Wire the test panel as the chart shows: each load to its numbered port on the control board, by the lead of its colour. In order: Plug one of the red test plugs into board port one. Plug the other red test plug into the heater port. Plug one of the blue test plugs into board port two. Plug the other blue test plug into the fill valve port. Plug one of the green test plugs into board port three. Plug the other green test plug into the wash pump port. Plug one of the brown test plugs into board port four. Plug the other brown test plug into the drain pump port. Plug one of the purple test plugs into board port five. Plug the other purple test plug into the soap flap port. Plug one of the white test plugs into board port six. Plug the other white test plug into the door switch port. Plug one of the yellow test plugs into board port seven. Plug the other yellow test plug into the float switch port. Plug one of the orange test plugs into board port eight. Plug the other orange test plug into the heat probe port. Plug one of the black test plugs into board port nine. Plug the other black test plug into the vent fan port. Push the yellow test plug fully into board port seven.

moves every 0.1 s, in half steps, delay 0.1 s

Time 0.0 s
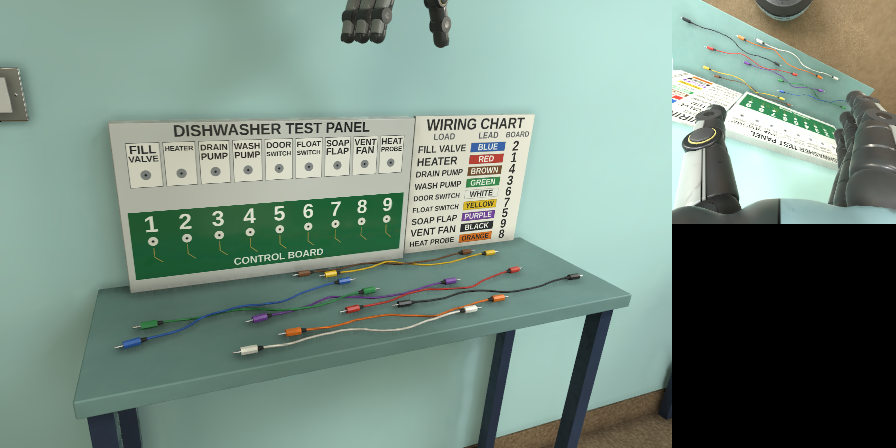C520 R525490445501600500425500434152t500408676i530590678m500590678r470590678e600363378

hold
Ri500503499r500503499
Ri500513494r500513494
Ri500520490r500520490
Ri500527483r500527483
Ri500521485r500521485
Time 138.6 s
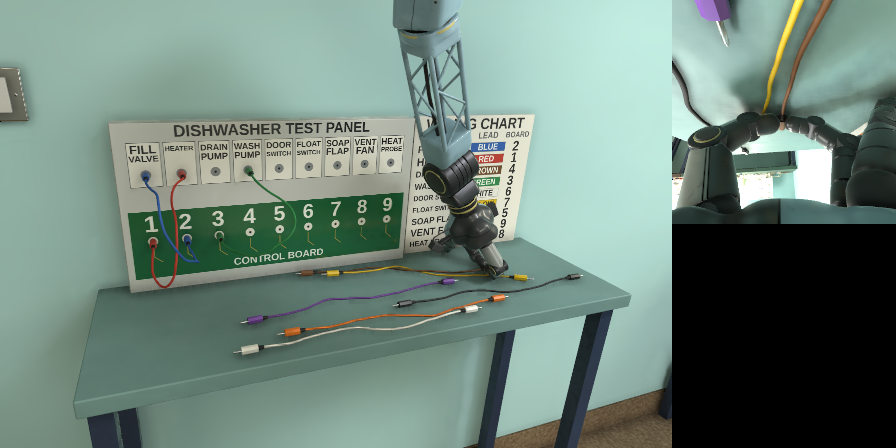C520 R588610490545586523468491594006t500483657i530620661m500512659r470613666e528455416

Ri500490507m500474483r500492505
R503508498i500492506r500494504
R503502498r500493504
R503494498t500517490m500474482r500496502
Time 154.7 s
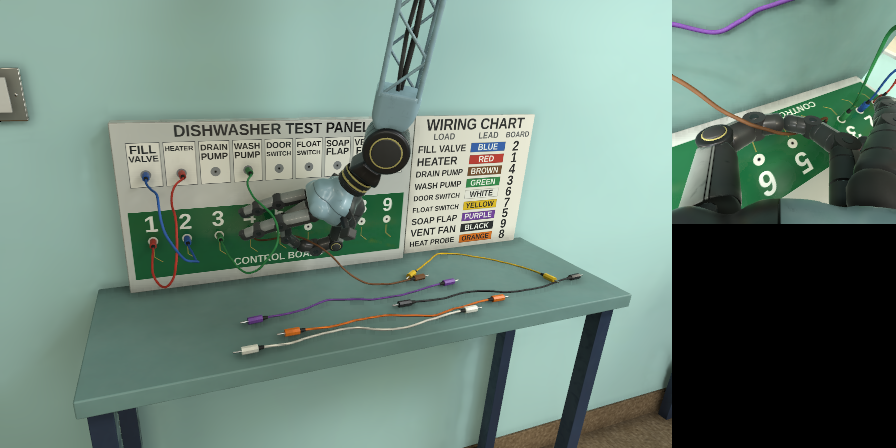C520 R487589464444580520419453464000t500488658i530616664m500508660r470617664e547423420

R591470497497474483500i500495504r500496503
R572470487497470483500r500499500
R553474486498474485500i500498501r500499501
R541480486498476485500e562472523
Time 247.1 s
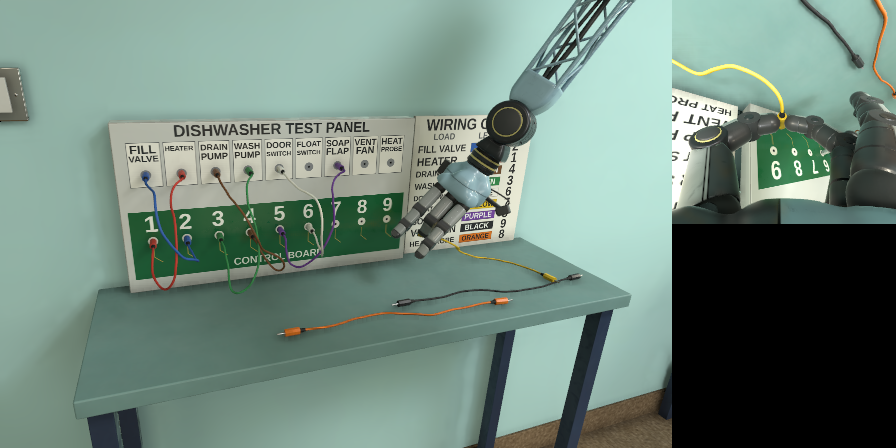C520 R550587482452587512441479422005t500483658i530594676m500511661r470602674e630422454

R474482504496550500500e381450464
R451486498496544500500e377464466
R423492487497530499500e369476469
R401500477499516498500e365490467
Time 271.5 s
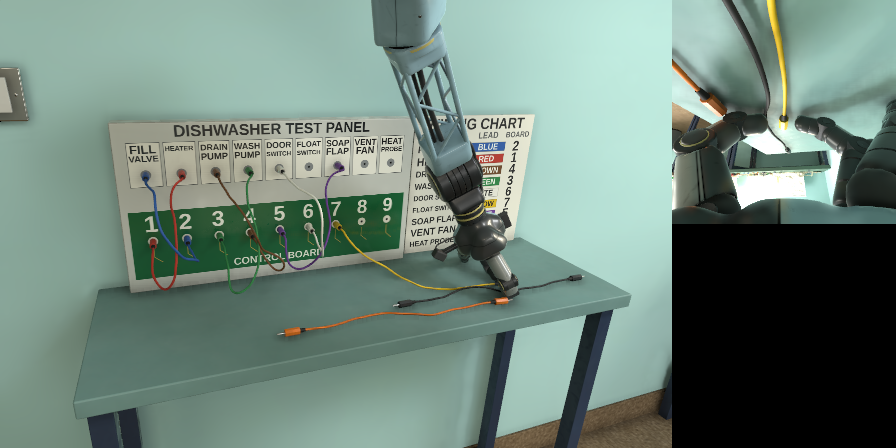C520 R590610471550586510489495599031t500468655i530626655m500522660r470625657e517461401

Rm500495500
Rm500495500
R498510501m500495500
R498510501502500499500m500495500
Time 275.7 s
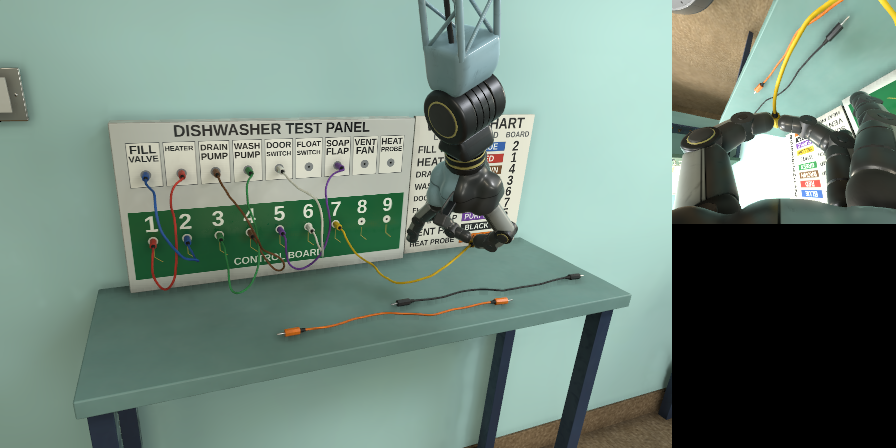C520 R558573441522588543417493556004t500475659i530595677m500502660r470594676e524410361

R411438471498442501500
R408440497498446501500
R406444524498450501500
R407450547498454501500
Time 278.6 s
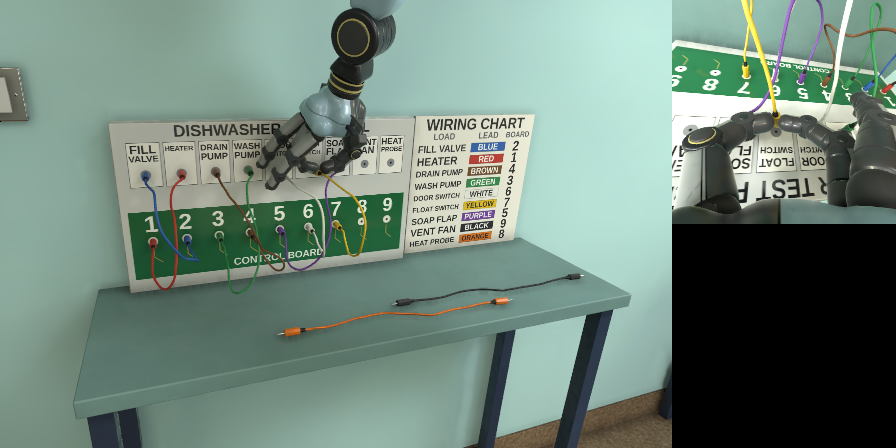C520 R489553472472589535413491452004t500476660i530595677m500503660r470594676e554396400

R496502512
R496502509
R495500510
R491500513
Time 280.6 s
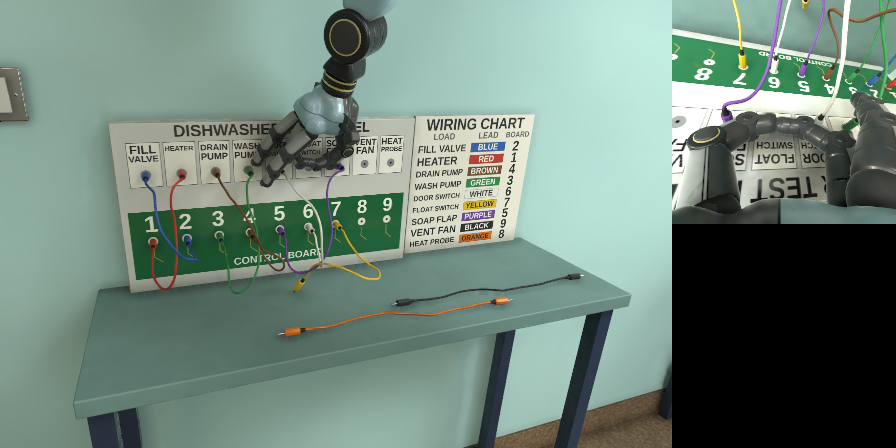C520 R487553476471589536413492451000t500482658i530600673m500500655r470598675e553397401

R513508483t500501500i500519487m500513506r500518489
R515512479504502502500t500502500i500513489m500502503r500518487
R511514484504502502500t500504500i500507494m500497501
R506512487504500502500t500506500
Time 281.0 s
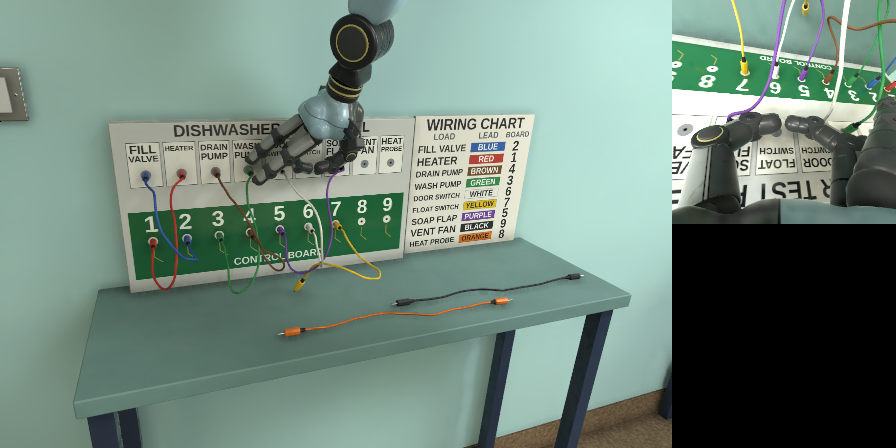C520 R489555473470588538413491452002t500485658i530622659m500510660r470621660e550397397

R502506496503500501500m500495500r500502498
R501502502t500505500m500495500
R499500503t500505499m500494499
R498498504t500505499
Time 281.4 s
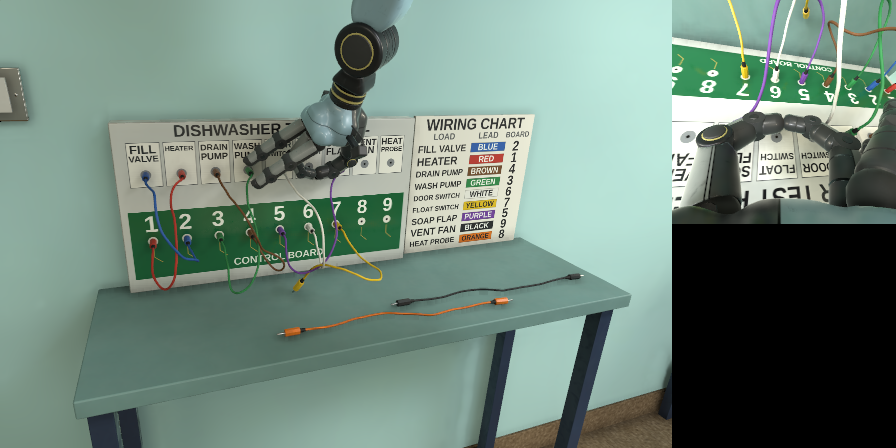C520 R489556472470587539413491452000t500489659i530625657m500508662r470624657e549398395

R499498506t500506499m500495498
R499496510t500502498m500494497
R499496513t500508494i500495504m500486491r500496504
R497496514t500513490i500493506m500477484r500493506
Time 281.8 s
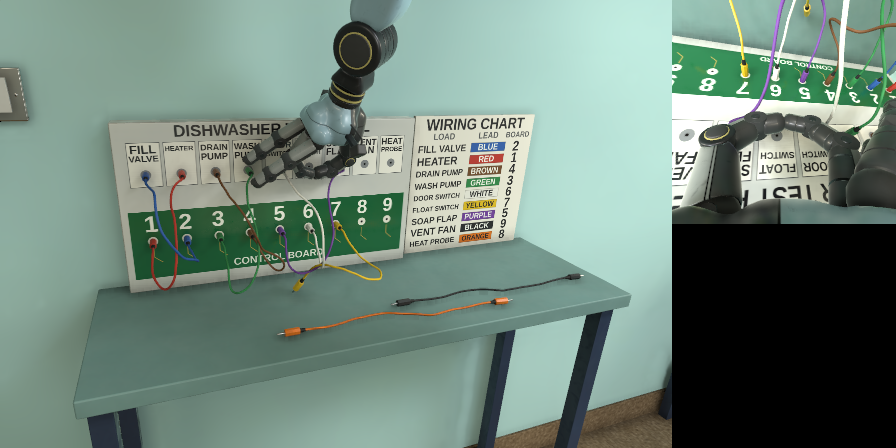C520 R489555473470587539413492452000t500489660i530624657m500508662r470624657e549398397

R497498514t500518487i500492506m500471478r500493506
R497498511i500492506r500492506
R498498508i500492506r500492506
Rt500505497i500492505m500493495r500492506
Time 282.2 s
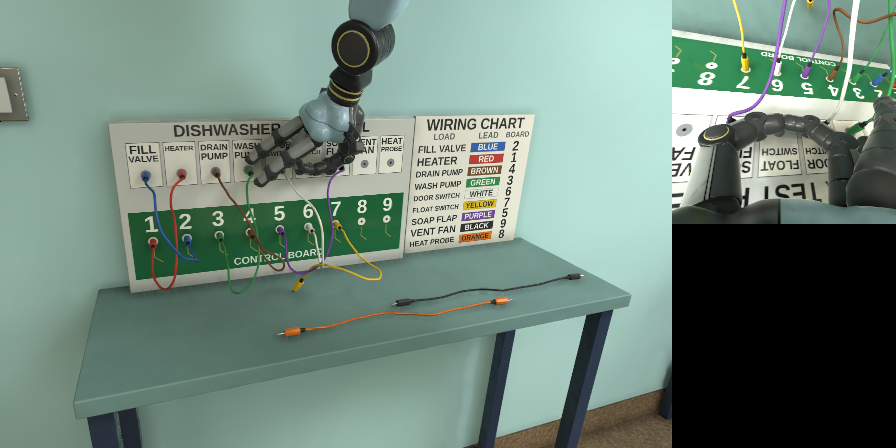C520 R488555476470587539413492452000t500491658i530615665m500507661r470615665e550398398

Ri500493505r500495503
Rt500507496i500498501m500490493r500500499
Rt500512492i500499501m500480486r500500499
Rt500513491i500497502m500479485r500496502
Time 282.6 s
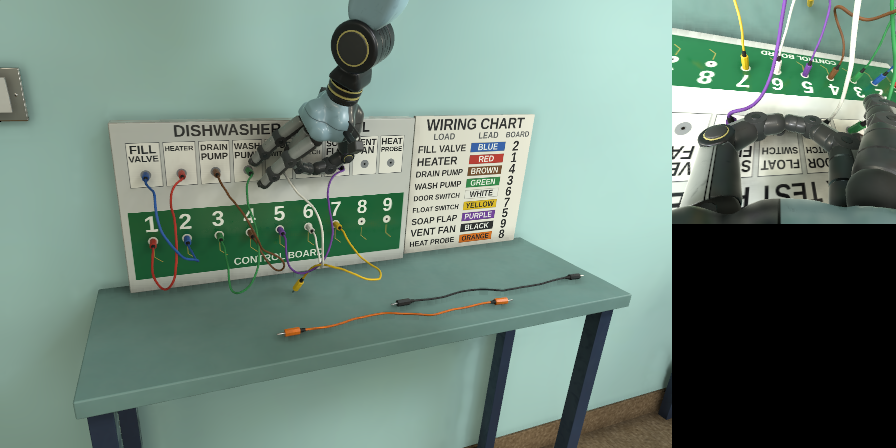C520 R488555476470587539413491452000t500490658i530608669m500508661r470610668e550398399

Ri500495503m500478485r500494504
Rt500514491i500495503m500477484r500494504
R502498499t500513491m500478484r500496503
R503496493t500505495i500505497m500487490r500504498
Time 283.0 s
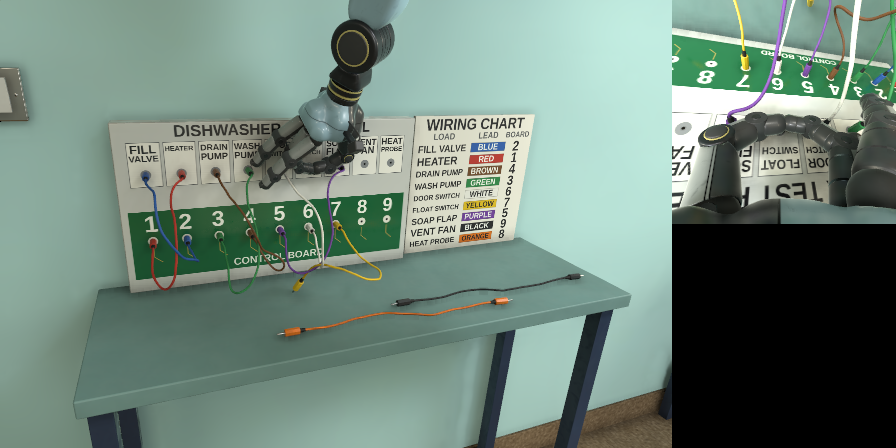C520 R488555476470587539413491452000t500491657i530604672m500508660r470604672e550398398

R506490487t500492499i500515490m500505497r500515490
R512478478t500483503i500516489m500516500r500516489
R520464471t500484501i500515488m500516501r500514489
R530452462t500489501r500509493
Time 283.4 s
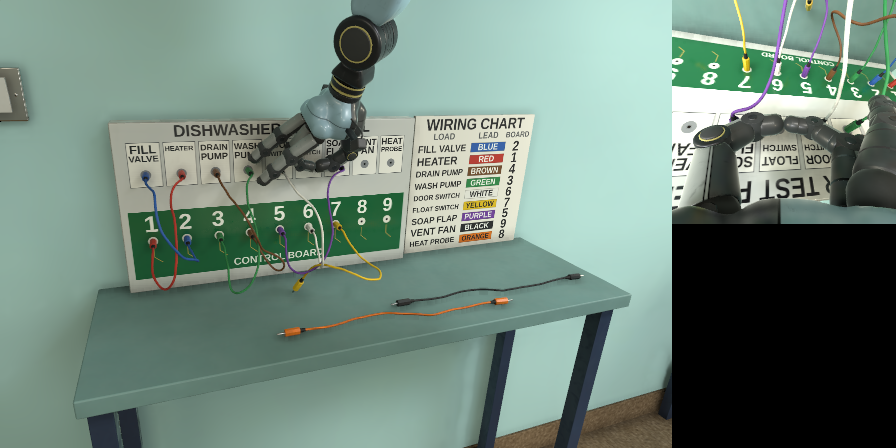C520 R490551473470587539413491452012t500481658i530617663m500516659r470618663e552394394

R543452456498500501500
R558466454
R576486455497500502500
R596516454498500504500i500501500
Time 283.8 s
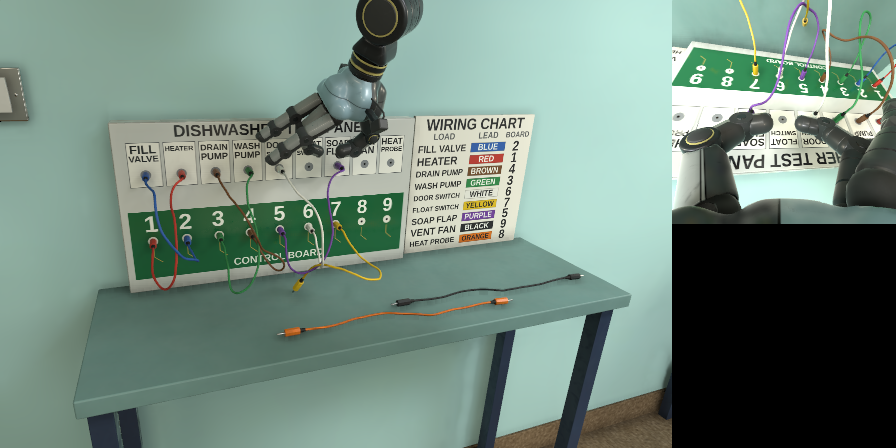C520 R500543464469587539413490452027t500474658i530624657m500524660r470624657e561384388

R610542454496502505500e530488521
R620560455496502505500
R621568464497500507500
R617572483495500508500
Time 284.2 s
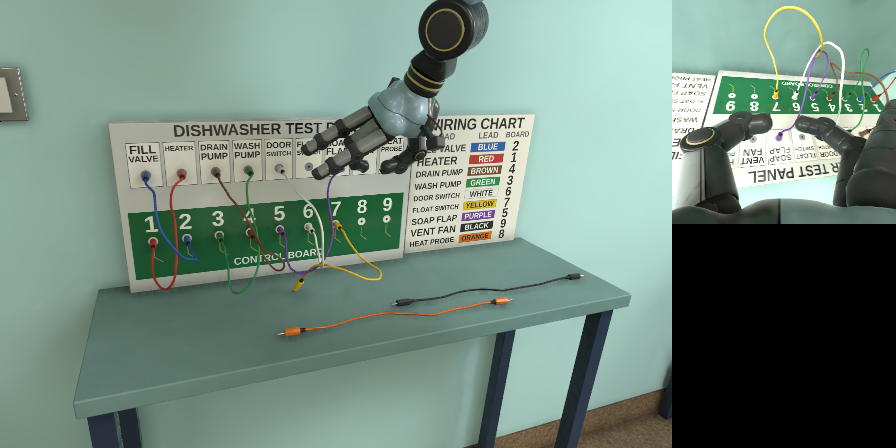C520 R524552454465586537413486453027t500474658i530625656m500524660r470625657e565384395

R607572508494500506500
R590568542494500506500e522556599
R570564569496500505500e531560601
R543556591496500505500e539558596
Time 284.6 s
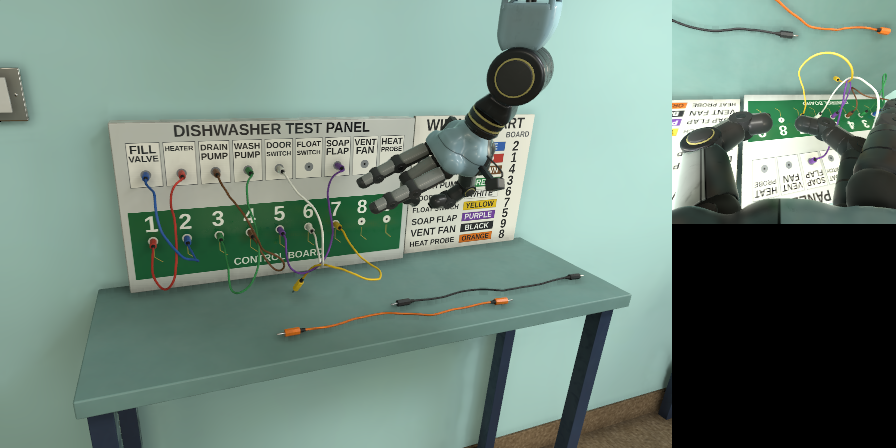C520 R544566458461585535414480453027t500474658i530625657m500524660r470625657e570395415

R518548600498500504500e541554583
R478538585498500504500e520546558
R441528561e493538530
R402518529
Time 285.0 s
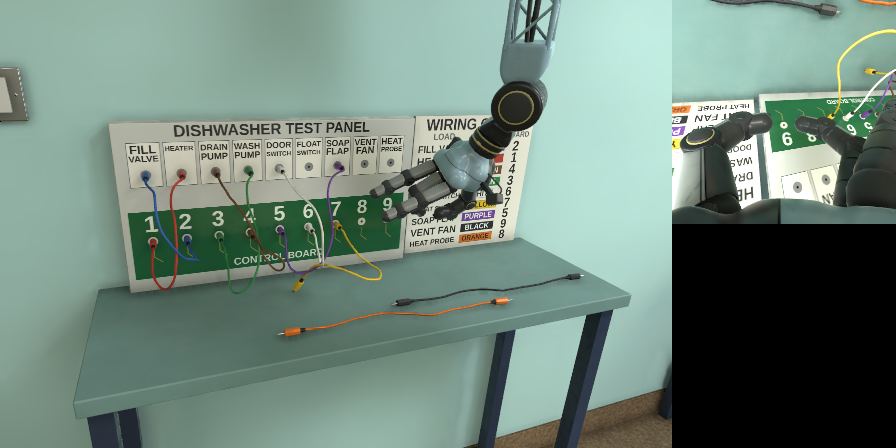C520 R544576477459585533415476454027t500474658i530625657m500524660r470625657e575405428

R377512504501500502500
R367510492
R372514488
R393520492
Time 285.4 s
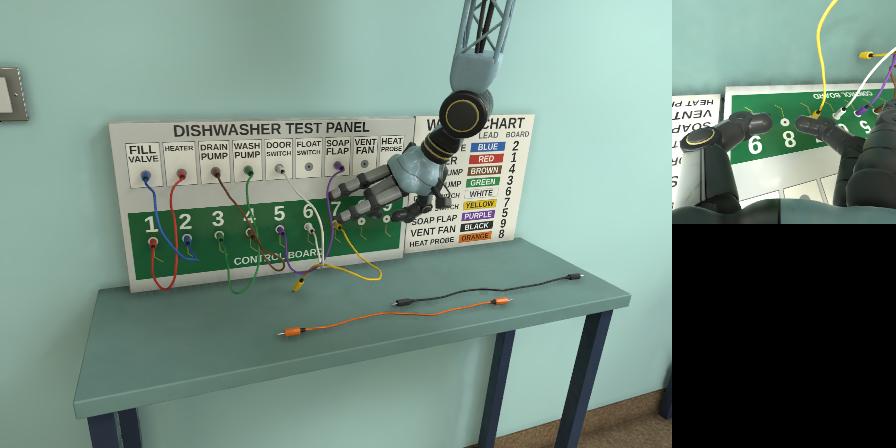C520 R520579478458585533415476454027t500474658i530625657m500524660r470625657e561411423

R418526497
R446530501
R469530503
R486522504
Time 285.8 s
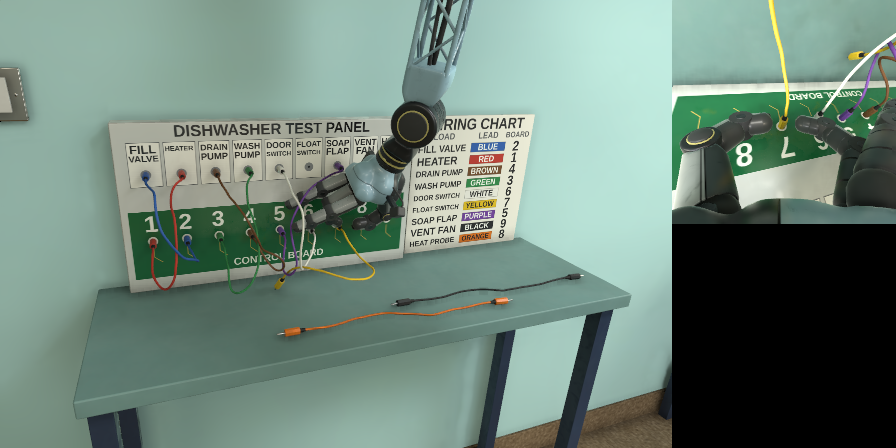C520 R505585478458585533415476454027t500474658i530625657m500524660r470625657e552418422

R495514503i500499500
hold
R500502500i500501499
Ri500505495
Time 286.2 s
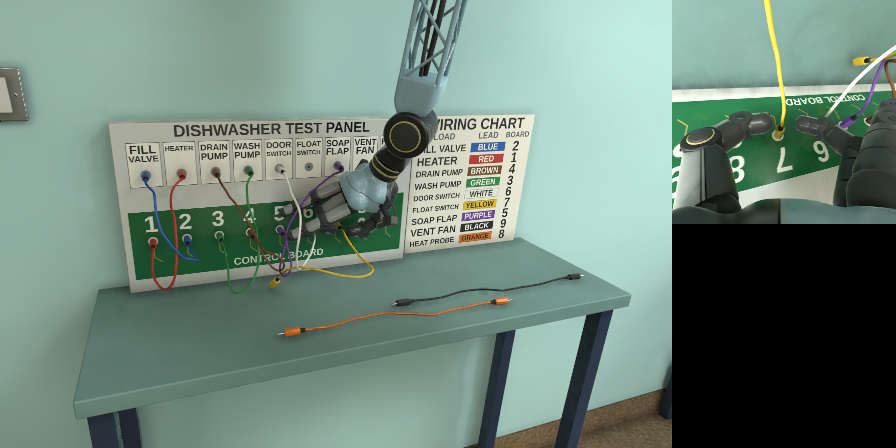C520 R503588479458584533415476454027t500474658i530621660m500524660r470625657e551420422

hold
Ri500505494
Ri500504494
Ri500504494
R502504499497500507500t500504500i500503497m500496500
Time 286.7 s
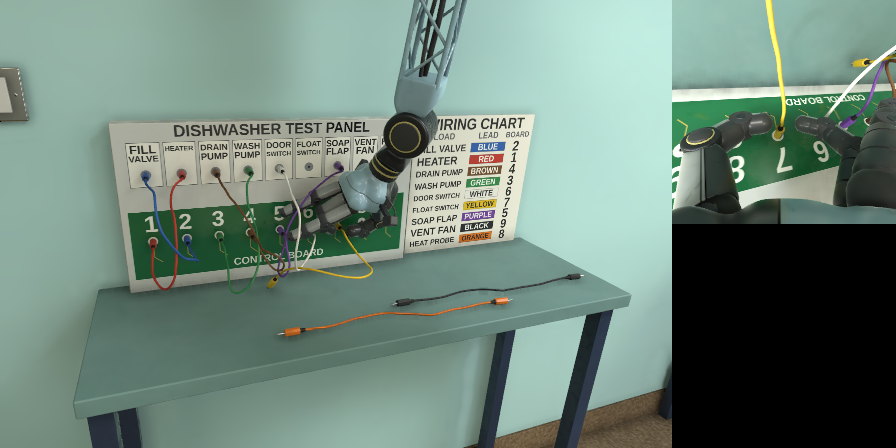C520 R503588479458584533415476454027t500474658i530622659m500524660r470625657e551420422

R502508499491496515500t500502499i500502498m500497499r500498501
R503516498485494517500t500502499i500499501m500497499r500495504
R504520500481490514500t500502500i500503497m500498500r500501499e593528583
R501520497480488513500t500503501m500496501e596534581
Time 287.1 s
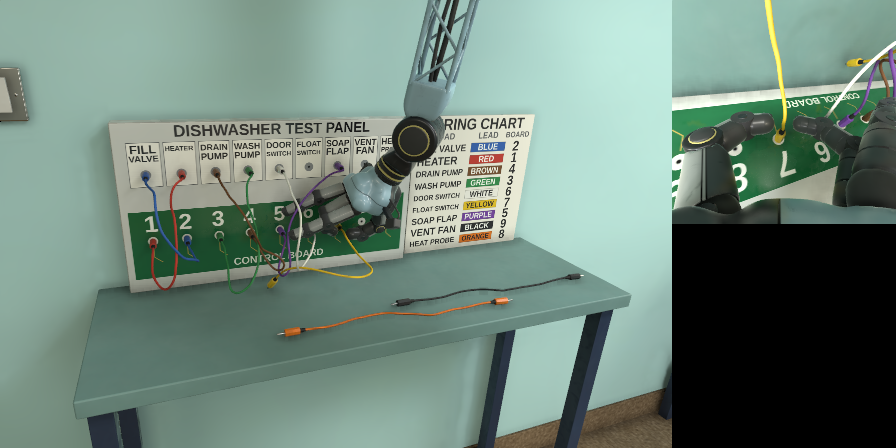C520 R503590478450583526419465454022t500476657i530620661m500521659r470621659e564423435

R502516499482492513500t500504501m500496501e583534568
R506514501489496512500t500504500m500495500e561530549
R502508499494498509500t500504500m500495500
R501504494t500504500m500495500
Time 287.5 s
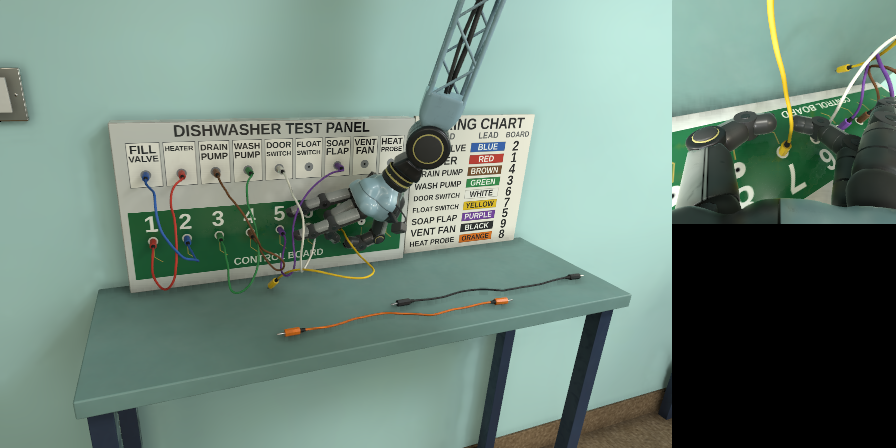C520 R503593478442580515424454454013t500480658i530620661m500516660r470624657e576429445

R504498495499502503500t500504500m500495500
R510498494499506503500t500504500m500495500
R518498491498512504500t500504500m500495500
R530496491498514504500t500505499m500495500
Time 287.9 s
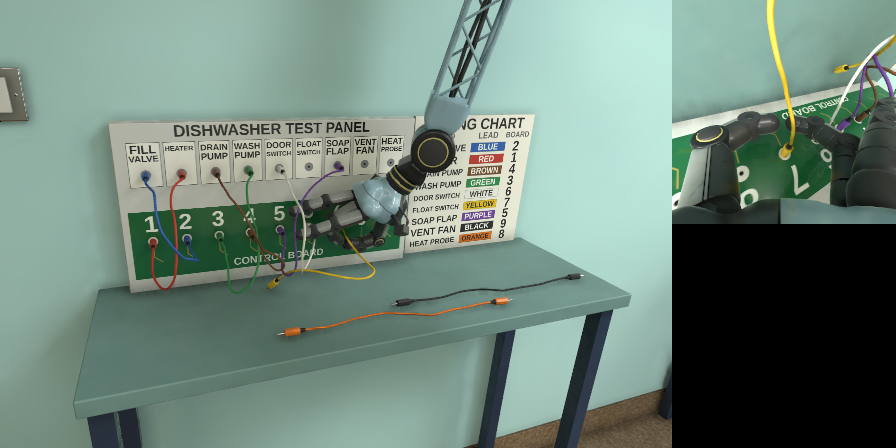C520 R505593476441579516424452457003t500484659i530620661m500510660r470624657e576428444

R546494497499514503500t500505499m500495500
R559492508499512503500t500505499m500494499
R571490515499508498500t500505499m500495499
R584486520t500505499
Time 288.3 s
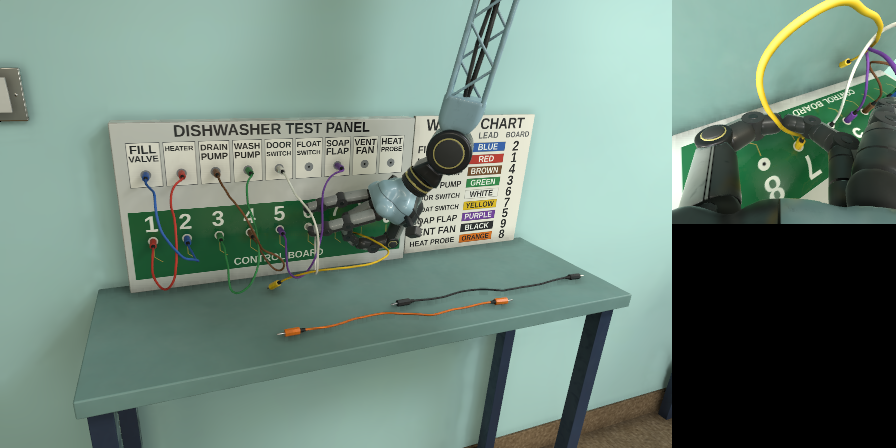C520 R515592477441578521421450465000t500488659i530620661m500507662r470625657e579425444

R588480520498498494500t500506499
R589474517497494492500t500506499
R567464512497488492500t500506499
R545458504498482489500t500503497i500503497m500493496r500498502
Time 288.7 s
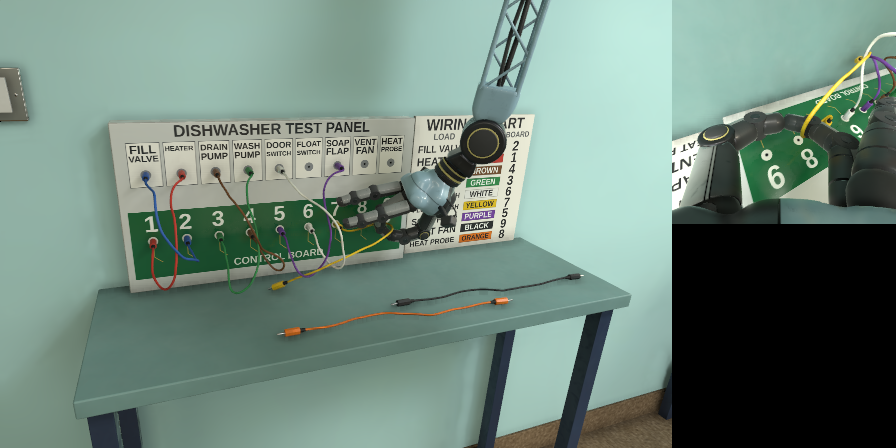C520 R533587481445581519419453463000t500490660i530620661m500509663r470625657e594418446

R534454502499480487500i500500499m500492495r500494505
R526454500499480487500i500499501m500491495r500493506e562460489
R521454499500480488500i500499500r500492506e533460481
R519454500501478490500t500503498i500501499r500492506e495458470
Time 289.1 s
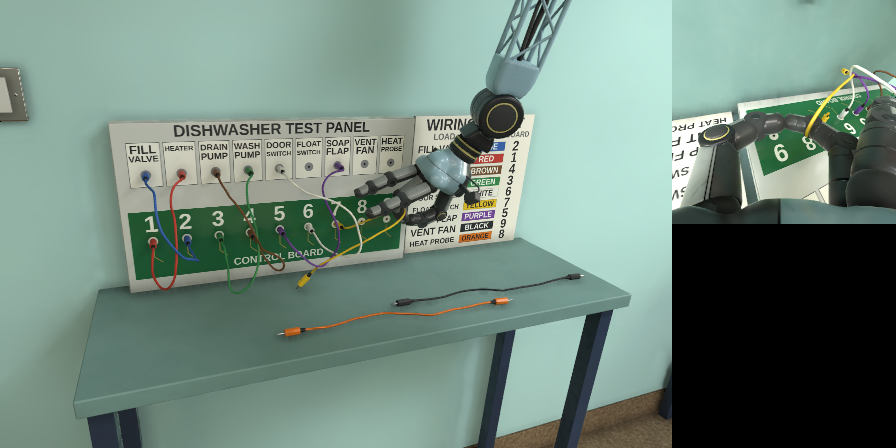C520 R538578481450586511422460452000t500490659i530617664m500509663r470619662e603409443

R519454497501478490500i500499500e465454456
R522450498499480491500i500495503r500496503
R534438498501474487500i500494504
R548426498505462482500r500498501
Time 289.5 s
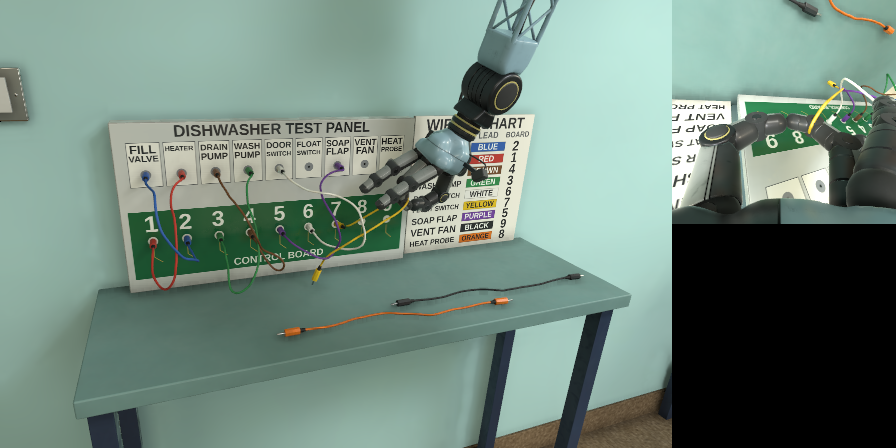C520 R540571480456590505427468440000t500492658i530614665m500513666r470612667e593401433

R568434500510452482500
R591464502512446485500i500499501e500472474
R609500504512448490500
R592542508511454495500
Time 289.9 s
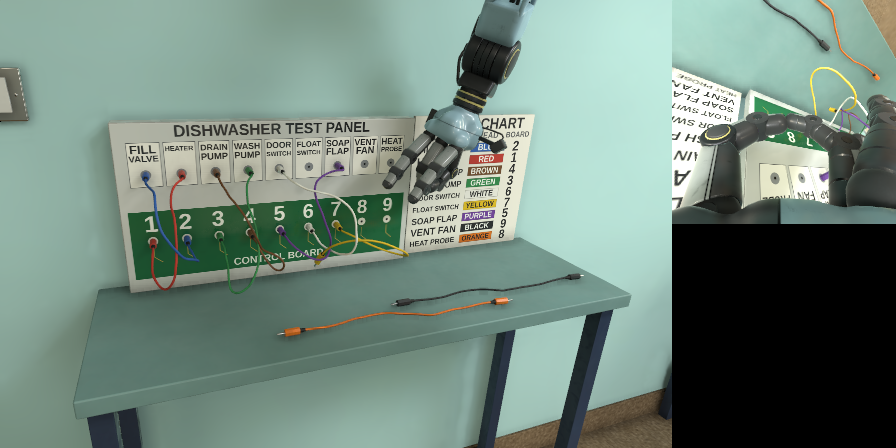C520 R554562480469595501447483417000t500492657i530611667m500509664r470610668e590395426

R573574506508464497500
R564584504503476498500
R561584504502486499500t500500501i500505496m500497496r500506496
R555582505500492500500i500508494r500509494e560562561
